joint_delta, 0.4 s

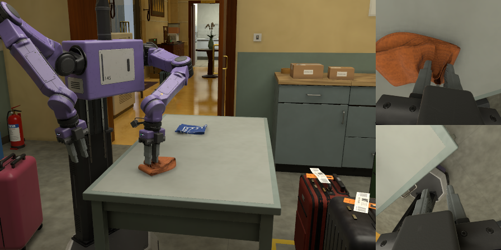R joints 167 52 -26 127 -45 -39 21, 341 -376 251, 1 21 -98, -3 -98 -21, 30. L joints 83 -7 70 69 -66 -78 94, 451 -131 190, -1 -7 -100, -7 -99 7, 26. Torso joints 798. Base. Camera 1386 -1075 682, -60 76 -26, 78 62 0

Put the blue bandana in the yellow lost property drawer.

R500499500500500500500500 L494502534505486555474500 B500500500
